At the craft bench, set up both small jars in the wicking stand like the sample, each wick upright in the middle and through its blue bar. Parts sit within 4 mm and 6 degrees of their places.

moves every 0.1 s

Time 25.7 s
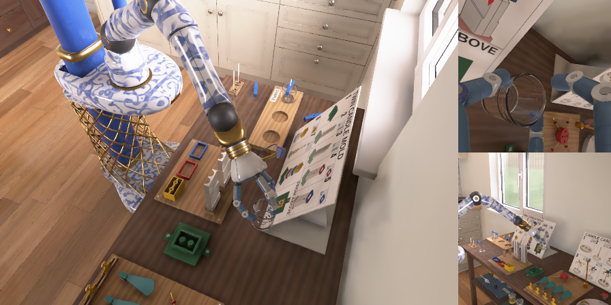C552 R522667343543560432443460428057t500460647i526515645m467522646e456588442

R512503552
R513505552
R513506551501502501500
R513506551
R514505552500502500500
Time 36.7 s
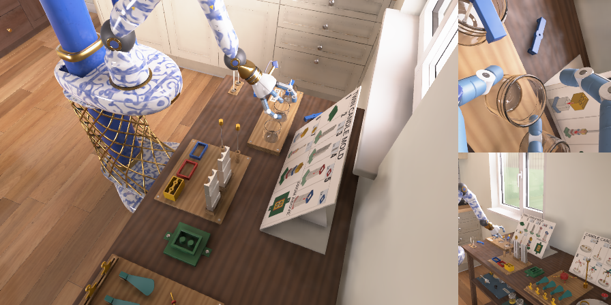C552 R549689458573567486516464408080t500451647i538522646m456526647e464579483

R500480499t500497500i509505501
R499477499
R500480500
R500488500
R500496500
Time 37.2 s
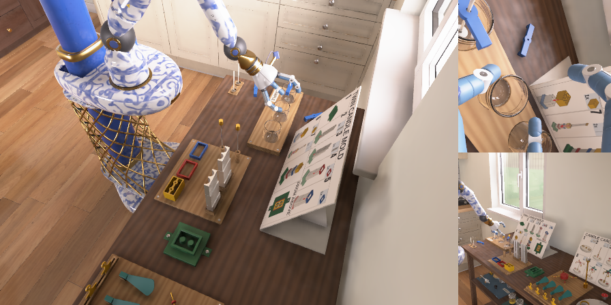C552 R548680458573567486516464408086t500449647i543525647m455526647e458573482

hold
hold
R492498508501500504500t500506500i495497500m504497500
R482496517501500509500t500511500i491495500m509494500
R473494526502499514500t500512500i490494500m510494500
R469493532503499517500t500512500i489494500m510494500
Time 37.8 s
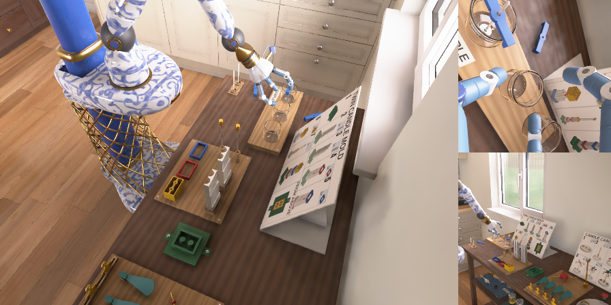C552 R541679465564576488520467408069t500458647i537521647m462522647e452569485

R465493535503499518500t500512500i489494500m511494500
R464493537503498519500t500513500i489494500m511493500
R464492536504498520500t500513500i489493500m512493500
R464492536504499520500t500513499i489493499m512493499e484492499
R465493536504499519500i489494499m512493499
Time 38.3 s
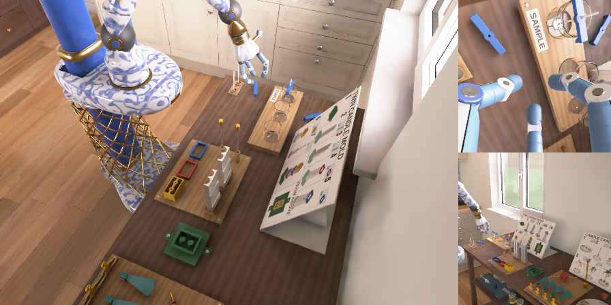C552 R520676484535593494532482407033t500477647i521512647m477513647e440562488

R466495534504498519500t500505500i494497500m506497500
R468498532504498519500t500503500i496498500m505497500
R473500528503499518500t500502499i497498498m503498498
R482504520503499514500t500506498i492496496m508496496
R490507511502499509500t500501500i498499499m502499499
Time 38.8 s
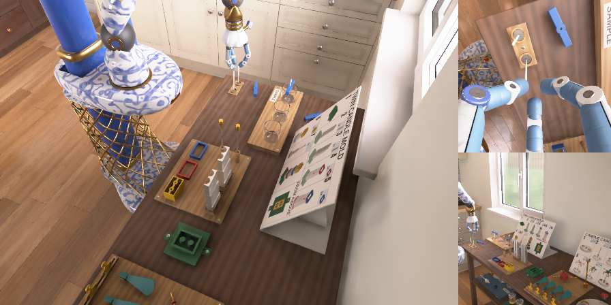C552 R504676500505600499537497407014t500484645i513507645m487507645e440562489

R496505504501500505500t500503500i496498499m504498499
Rt500503498i496497498m505497498
Rt500498501i503501502m498501502
hold
R500501500i505503503
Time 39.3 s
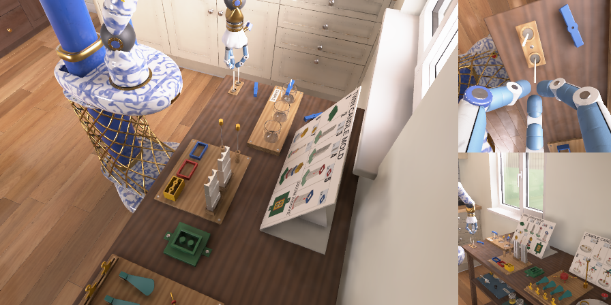C552 R503677501500600500538500407011t500485646i512506645m489507646e441563490

R500507499t500499501
R501513498
R501515499501500500500
R500515500
R499513500
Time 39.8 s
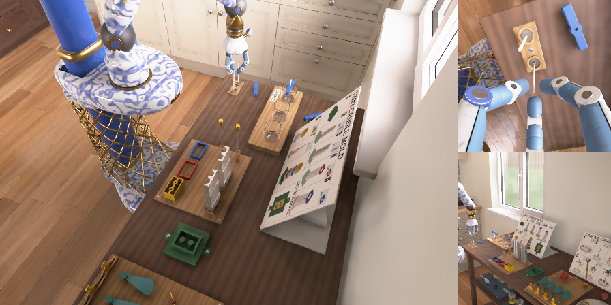C552 R503683500500600501538501407015t500484647i514508647m487508647e446565489

R500510500
R500505500
hold
hold
Rt500503500i497499500m503498500
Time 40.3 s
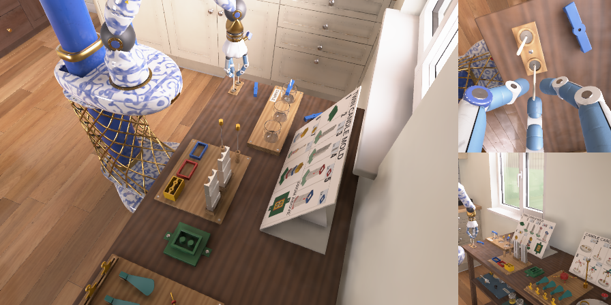C552 R503686500500600501538501407015t500484647i514508647m487508647e447566490

Rt500505500i496498500m505497500
Rt500506500i495497500
Rt500505500i495497500m505497500
Rt500505500i495497500m505497500
Rt500505500i495497500m505497500
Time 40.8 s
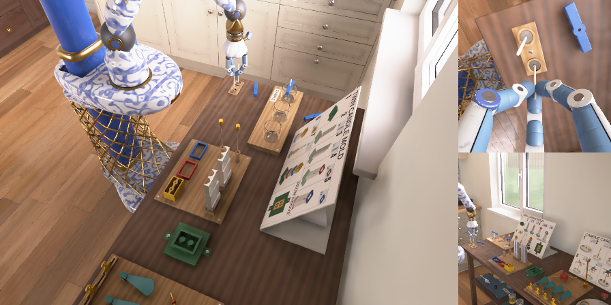C552 R503686500500600501538501407001t500491647i508505647m493504647e447566490

Rt500501499i498499499m502499499
Rt500504497i494497496m506497496
Rt500507495i490494493m510494493
Rt500509495i489494492m511494492
R500499500t500508496
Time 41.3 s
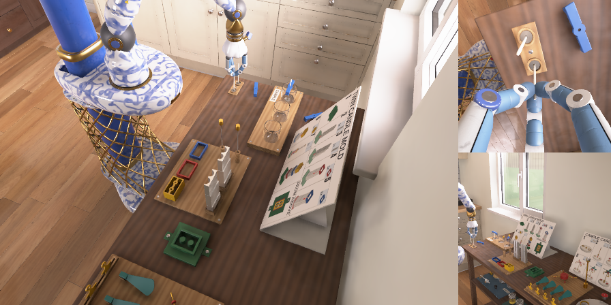C552 R503686500500600501538501407000t500493646i507504646m494503646e447566490

R500492499
R501484498i490494494m510495494
R506476493
R514473486499501500500
R524477477499502500500
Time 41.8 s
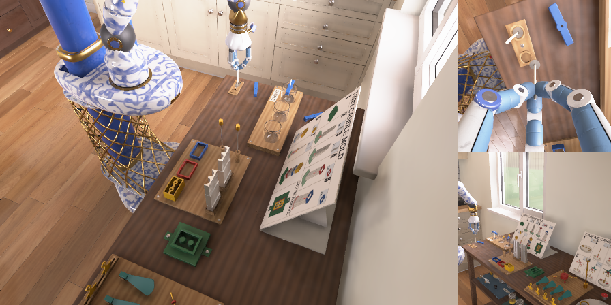C552 R507675496501600500537500407000t500493646i507504646m494503646e443564488

R531482470500502500500
R534486466
R535487465500501500500
R535488465
R535488465499502499500
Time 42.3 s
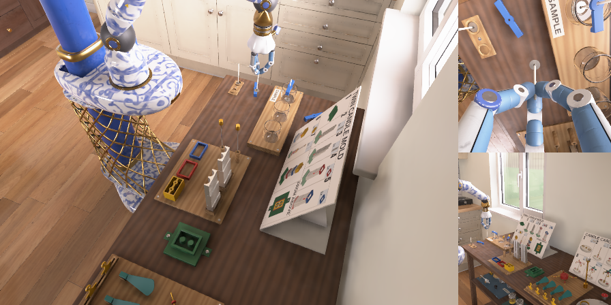C552 R527667477500600500535500406000t500493646i507504646m494503646e453569482

R534489466
R534490466500501499500
R533492467500501499500
R530494470499502499500
R521500479
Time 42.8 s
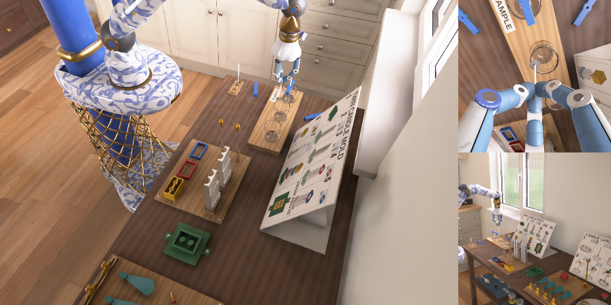C552 R544663460501600500532499405000t500493646i507504646m494503646e465581475

R512505488
R505504494
R502501498
hold
hold
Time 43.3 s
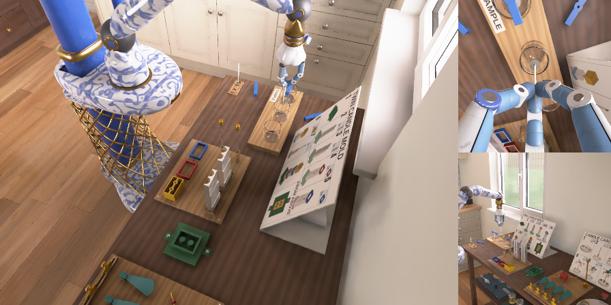C552 R547664458501600499532499405000t500493646i507504646m494503646e468584474

R499510501
R499521502
R500529501
R500533501
R499528501
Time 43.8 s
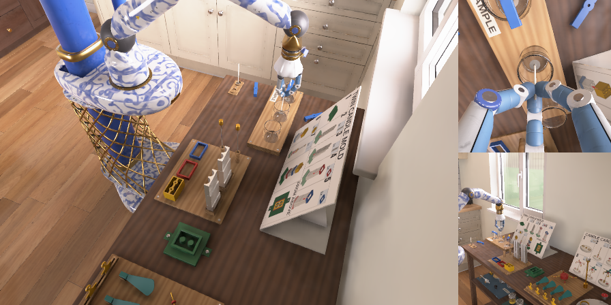C552 R547678459501600499532499405000t500493646i507504646m494503646e471587473

R499520500
R500514500
R500509500
R500504500
R500501500
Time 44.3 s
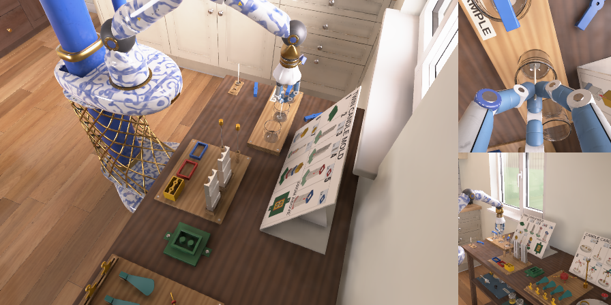C552 R547683459501600499532499405000t500493646i507504646m494503646e472590473

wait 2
Rt500506497i492496495m507496496
Rt500502499i497499499m503499499
Rt500499500i501500500m499500500
Rt500498500i501500500m499501500
Rt500498500i502501500m498501500
Rt500498500i502501500
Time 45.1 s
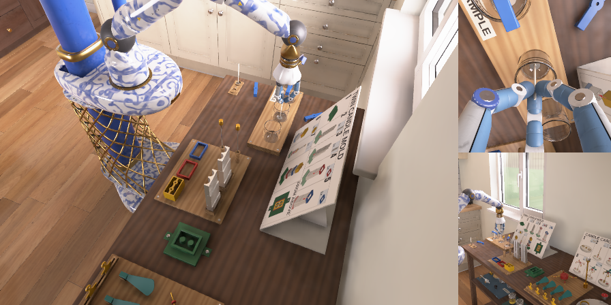C552 R547683459501600499532499405003t500491646i509505646m492504646e472590473

Rt500495500i505503500m495503500
R500498500t500494500m495503500
R500489500m495503500
R498481502
R490481513500501501500i501501500
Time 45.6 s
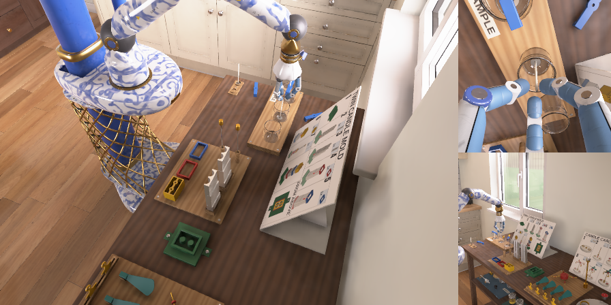C552 R546678460502600499531499405015t500485646i513507646m487508646e471588473

R482485526500502501500
R476490536
R472494540501502500500
R471497542
R471497542500502501500
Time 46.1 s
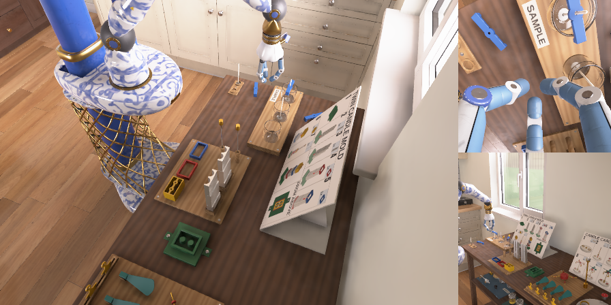C552 R531674480502600500528499404015t500484646i514508646m486508647e460575482

R471497542500502501500
R471498542501502501500
R471498542
R472498541500501501500
R473500539500502501500
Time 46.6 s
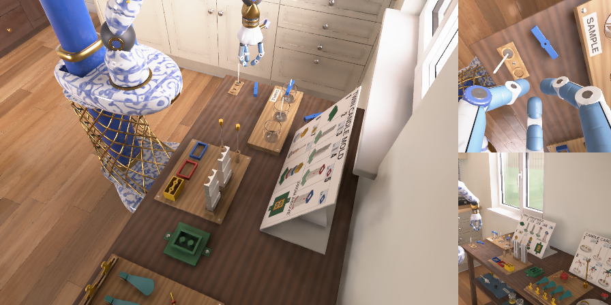C552 R515673503501600500525500403015t500484646i514508646m486508647e449567492

R475503535501502501500
R482506525
R490508514500501501500
R496506506
hold
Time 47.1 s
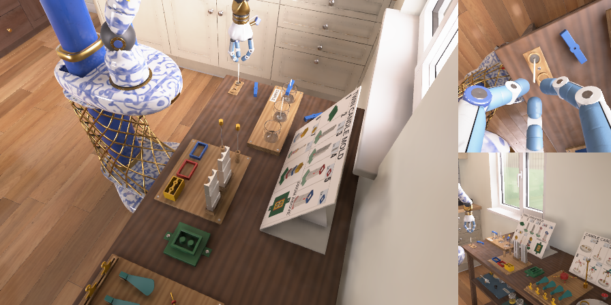C552 R508677513500600500523500403015t500484646i514508646m486508647e446566496

hold
hold
R500507500501500499500
R500513499
R500516499
R500516500
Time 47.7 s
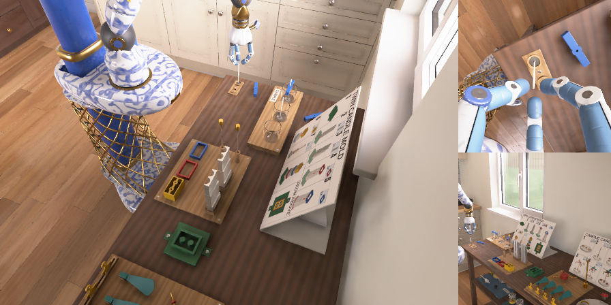C552 R508681512501600501523501403015t500484646i514508646m486508647e448567496

R500513500
R499510500
R499506500
hold
hold
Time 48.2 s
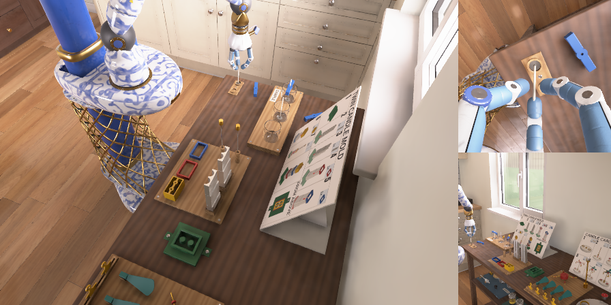C552 R508686512501600501523501403015t500484646i514508646m486508647e451569497

hold
Rt500504500i496498500m504498500
hold
Rt500504500i496498500m504498500
Rt500504500i496497500m504497500
Rt500504500i496497500m504497500
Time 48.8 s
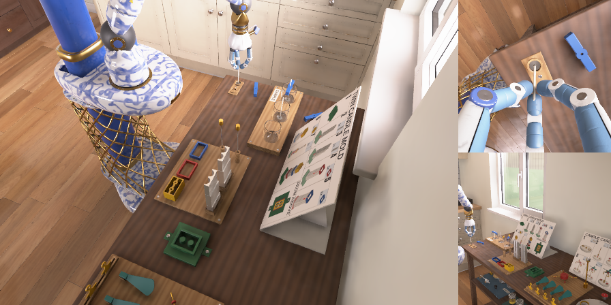C552 R508686512501600501523501403005t500490646i509505647m491505647e450568497

Rt500504500i496497500m504497500
Rt500504500i495497500m505497500
Rt500501500i498499499m502499499
Rt500503498i494497496m506497496
Rt500507496i490495493m510495493
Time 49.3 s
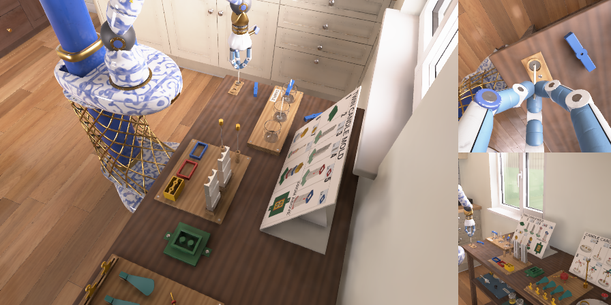C552 R508686512501600501523501403000t500492647i507503647m493503647e450568497

Rt500508495i489494493m512494492
Rm511494493
R500495500
R500488500
R503483492
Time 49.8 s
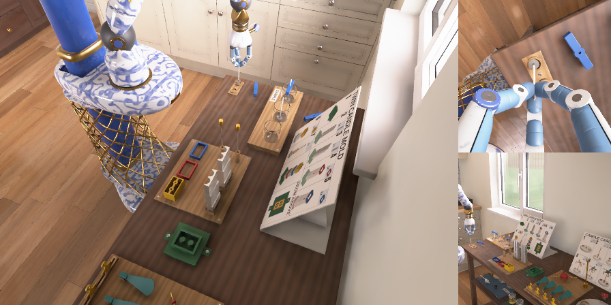C552 R508683512501600501523501403000t500493646i506503646m494503646e449568496

R508483478499501500500
R512485465
R514487458500502500500
R515488455
R515488454500502500500
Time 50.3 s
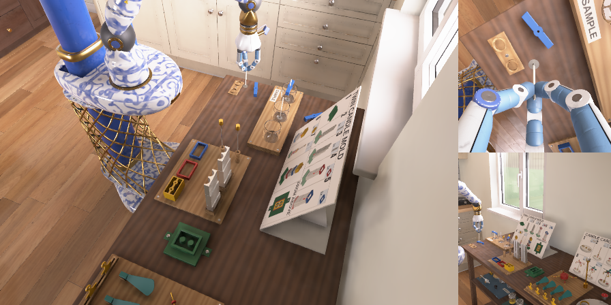C552 R516675492501600501520501402000t500493646i506503646m494503646e448566489

R515489454
R516489454499502500500
R516489454
R515489454500502500500
R515489453
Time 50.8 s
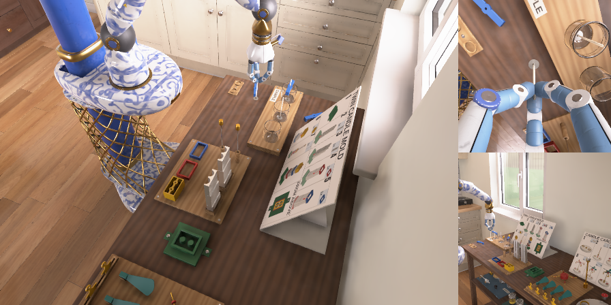C552 R524668466501600501517501401000t500493646i506503646m494503646e453569480

R516489453499502500500
R516489454
R515490454499502500500
R515492455
R514494458500502499500
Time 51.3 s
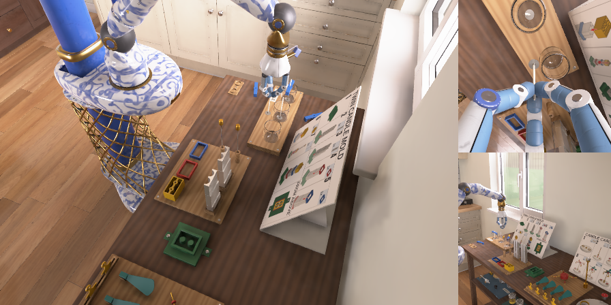C552 R533663441500600500514500401000t500493646i506503646m494503646e460577470

R511498466m510493494
R507503478
R504505489499501500500
hold
R500500500
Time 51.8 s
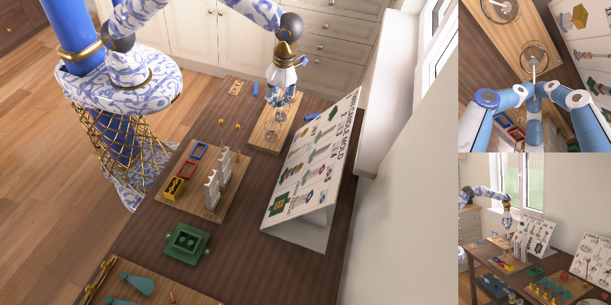C552 R536664433500600500512500401000t500492646i506503646m493503646e464583465

hold
R500500500
R500505500
R499515501499500499500
R500525501
R500532500
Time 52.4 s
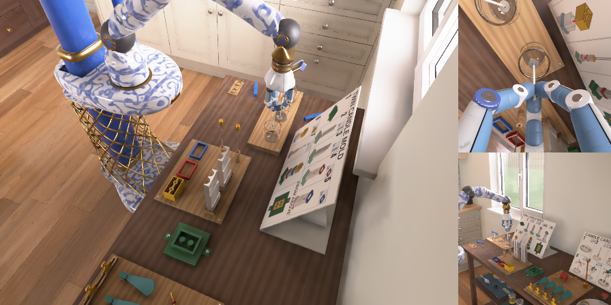C552 R536670433501600499512498401000t500492646i506503646m493503646e465584465

R500532500
R500525500
R500516500
R500511500e501503496
R499507500e500502496
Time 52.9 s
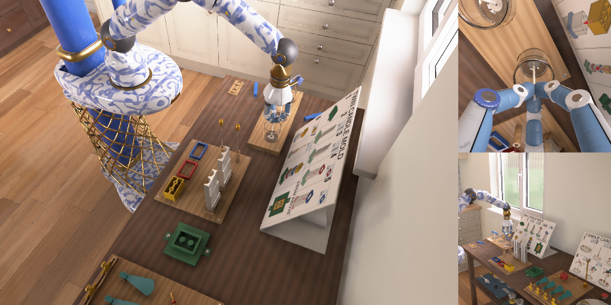C552 R536683433501600499512498401000t500492646i506503646m493503646e468588463

hold
R500500500
hold
hold
Rt500504498i495497497m505497497
R500500500500499500500t500501500i499500500m501500500
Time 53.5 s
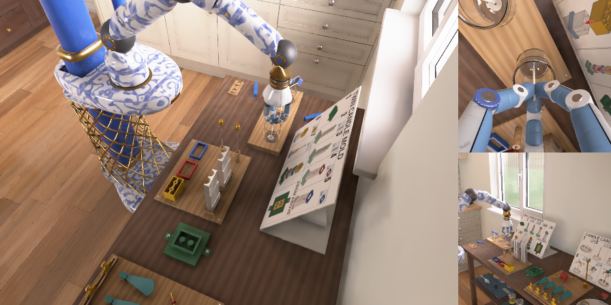C552 R536683433501600498512498401000t500492646i506503646m493503646e468588463

Rt500499500i501501500m499500500
Rt500498500i501501500m499501500
R500500500500501500500t500498499i502501499m498501499
Rt500497500i502501500m497501500
Rt500491500i508505500m492505500
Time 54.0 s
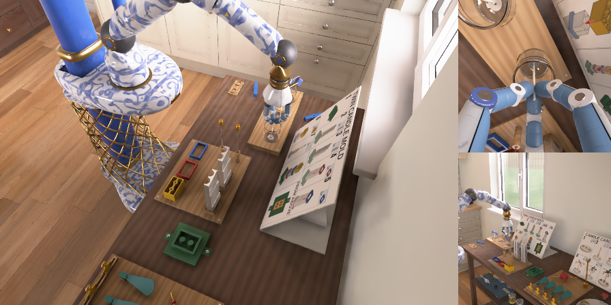C552 R536683433501600499512498401004t500489646i508504646m491504646e468588463

R500498500t500486500i513507500m488508500
R500490500t500482500i516509500m485510500
R500481501499499499500t500481500i517510500m483510500
R499477504499494496500t500481501i517510501m483510501
R498478509498490492500t500482500i517510500m483510500
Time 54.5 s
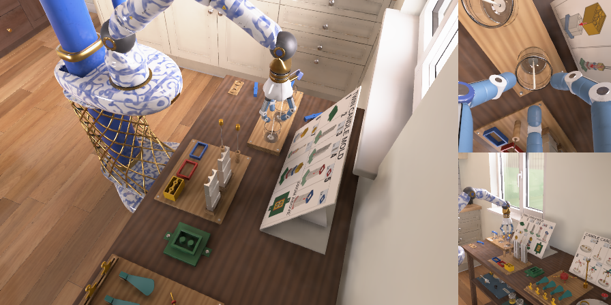C552 R536677433504600498516497401050t500465646i528516646m472516647e465584464

R496487519498488489500t500482500i517510500m483510500
R495497528498488488500t500482500i517510500m483510500
R495504534499487488500t500485500i515509500m485509500
R495507537499487488500
R494509540500488488500
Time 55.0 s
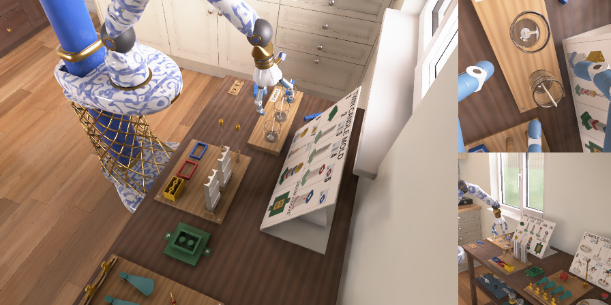C552 R534675449527596498537488408102t500440647i551529647m449529647e453571469

R494510543500490487500
R493511545500492486500
R493512548500494485500
R493513549500497485500
R494513549500500485500
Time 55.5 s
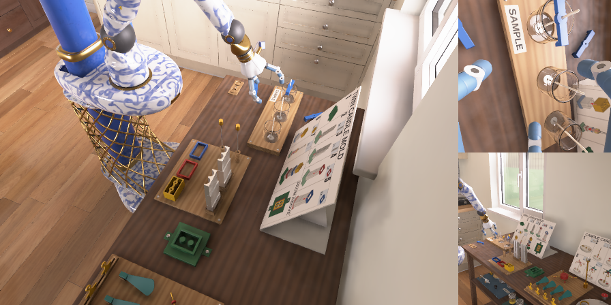C552 R531682474551586502544476414105t500439646i553530647m447531647e446566474

R494514549500503484500
R493515549500505484500
R494515544499507486500
R495515536498507487500
R496514524498505490500
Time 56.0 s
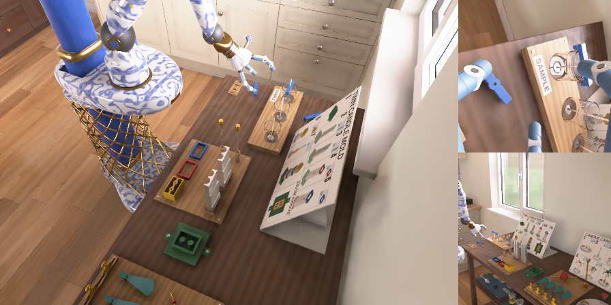C552 R528689498572569495527465411106t500439646i553530647m447531647e455571488

R497512513498504493500
R499506505
hold
hold
R501500500
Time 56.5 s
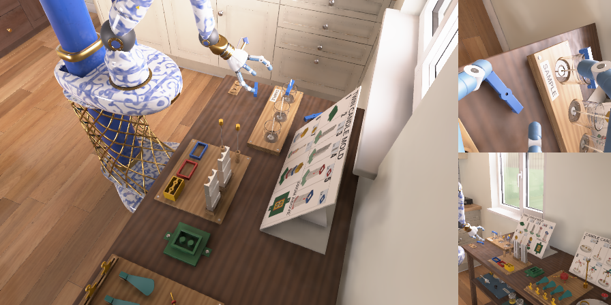C552 R527692501576564491522461410106t500439646i553530647m447531647e460575492

hold
R501505500
R502515500501500499500
R504520500
R504519499
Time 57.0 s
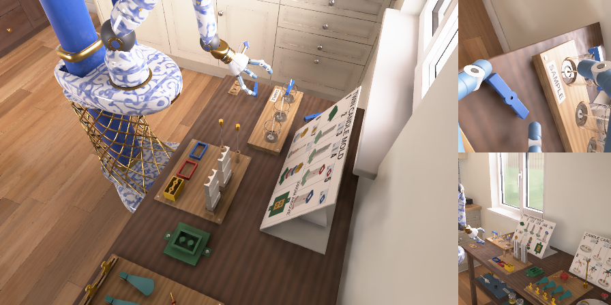C552 R528698502577564492522462410106t500439646i553530647m447531647e465580492

R502512499
R501505500
hold
hold
hold
R499501500t500509500i495497500m504498500
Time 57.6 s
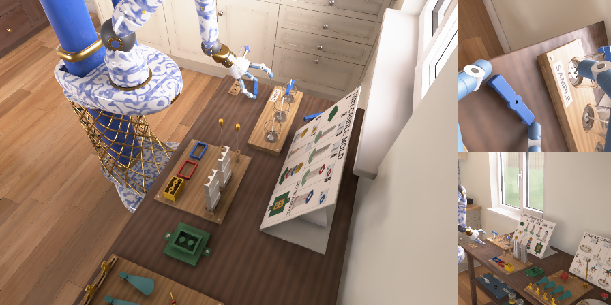C552 R529701501577563492522462410105t500439646i553530647m447531647e468583492

R499502499t500515500i490494500m509495500
Ri489494500m509494500
Rt500507500i489494500m510494500
Rt500493500i499500500m501498500
Rt500496500i498499500m505496500
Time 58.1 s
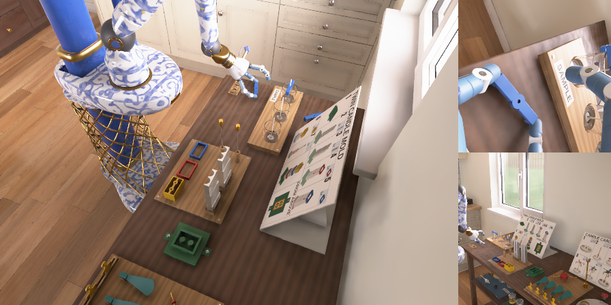C552 R529701501577563492522462410087t500447647i541524647m454527647e468583492

Rt500499500m503496500
R500498500t500505499i495497499m507495499
R501491499t500506499
R503483496500502500500t500506500i495497500
R509477484500504500500t500506500i497498500m505495499
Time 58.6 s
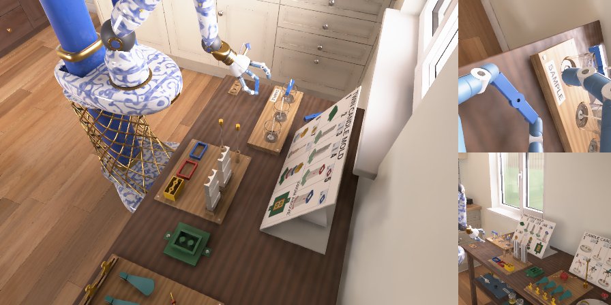C552 R530696500577564490520462410081t500447646i536521646m457527647e465580492

R514474471500505500500
R517474463500506500500m505494500
R518474462500506500500
R519474461500507500500
R519474461500507500500
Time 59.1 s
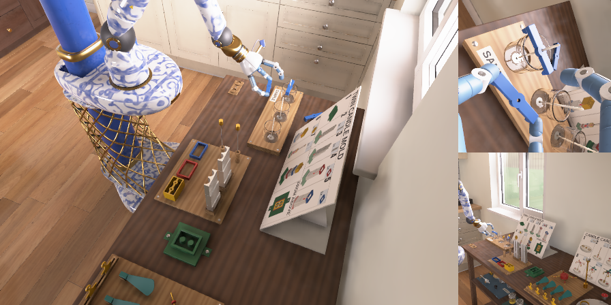C552 R540682479575564481509462408080t500448646i535520646m457527647e456572485

R519474460500507500500m504493499
R518475461500506500500
R517478462499506500500
R516482466499506500500
R512491475500506500500
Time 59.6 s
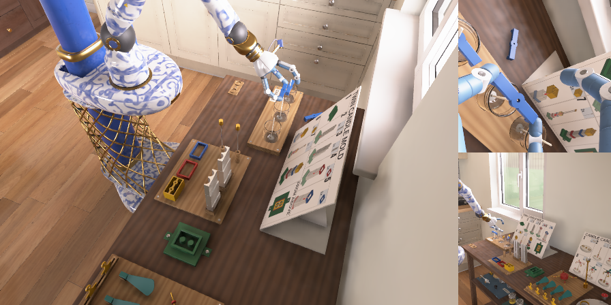C552 R549671459572564473499462407080t500448646i535520646m457526646e452569482

R508499484500504500500
R504501493
hold
hold
hold
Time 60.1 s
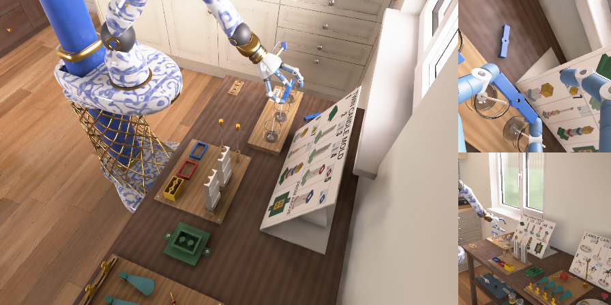C552 R551671456571564471496462407080t500448646i535520646m457526646e454570482

R496504500501502498500
R493508501502503497500
R495510502
R498509501501500499500
R499511500m504492500
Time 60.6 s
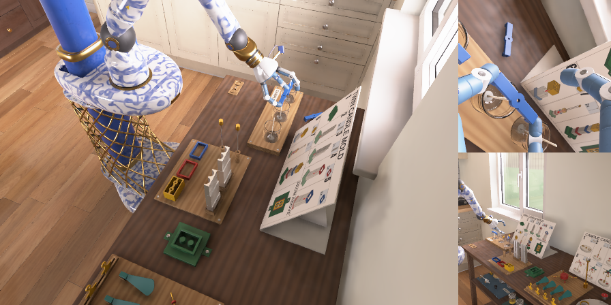C552 R549675457572562471493465407080t500448646i535520646m457526646e455571479

R499512499
R500516500
R500518500
R500515499
R500510500
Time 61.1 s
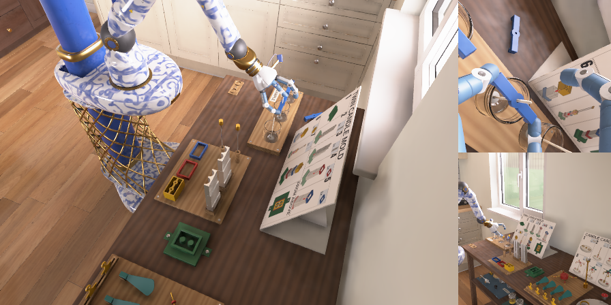C552 R549684456572562471493465407080t500448646i535520646m456525647e460576477

R499505500
hold
R500500500
hold
Rt500504500m504495500
Rt500501500m501498500
Rt500499500m499500500
Rt500499500i501501500m498500500
Rt500498500i502501500m498500500
Rt500497500i503502500m497501500
